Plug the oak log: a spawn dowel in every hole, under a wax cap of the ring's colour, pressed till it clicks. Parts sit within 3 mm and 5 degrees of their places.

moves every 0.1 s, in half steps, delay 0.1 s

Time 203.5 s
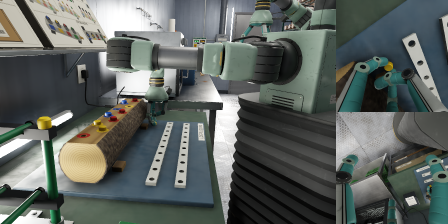C515 R594501524500600500412500452142t500418647i571541647m429541647e655470546 L486577491500600500600500491024t500474611i516491648m485492647e467508424

L501470497
L498448492502498499500
L492428486502496499500
L480410475500492500500
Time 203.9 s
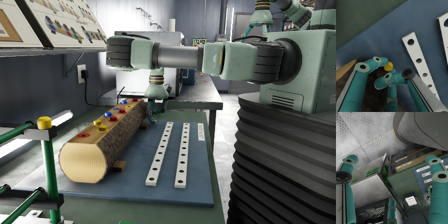C515 R594501524500600500412500452142t500418647i571541647m429541647e655470546 L485574491500600500600500491025t500474611i516491648m485492647e467507424

L468400466500488500500
L457400456500486500500
L450408451500486500500
L446424448500486500500
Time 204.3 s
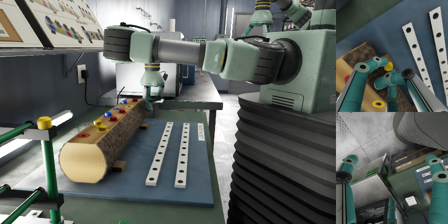C515 R594501524500600500412500452142t500418647i571541647m429541647e655470546 L481560486500600501600500496025t500474611i516491648m485492647e467501417

L444440449500486500500
L443460450498486501500
L445474451498486501500
L450486455498486501500
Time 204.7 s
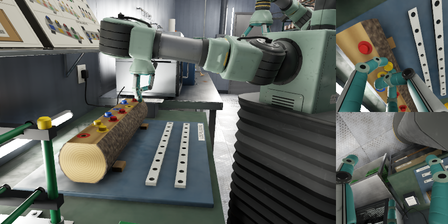C515 R594501524500600500412500452142t500418647i571541647m429541647e655470546 L472549478500600501600500504025t500474611i516491648m485492647e468498408

L461492462500488500500
L476496475
hold
L497498495
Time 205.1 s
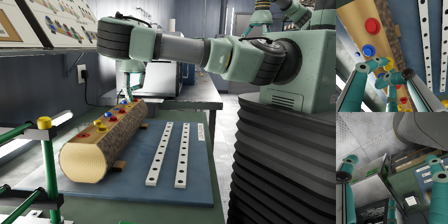C515 R594501524500600500412500452142t500418647i571541647m429541647e655470546 L465548472500600501599500511025t500474611i516491648m485492647e468498402

hold
hold
hold
L503508498
